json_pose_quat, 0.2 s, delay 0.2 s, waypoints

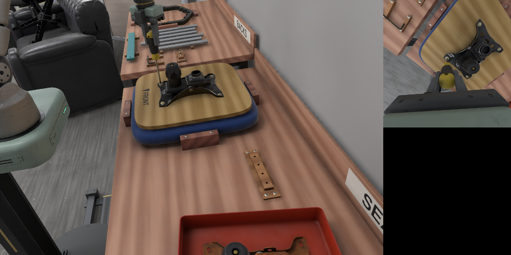R 449 308 255, 0 0 -100, 74 -67 0, 31. Base. Camera 492 -770 624, 4 81 -58, 99 -13 -11
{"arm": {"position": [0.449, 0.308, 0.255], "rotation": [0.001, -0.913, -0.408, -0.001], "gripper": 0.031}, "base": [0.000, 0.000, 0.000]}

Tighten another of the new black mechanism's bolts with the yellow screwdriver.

{"arm": {"position": [0.450, 0.308, 0.261], "rotation": [0.000, -0.835, -0.551, -0.001], "gripper": 0.021}}
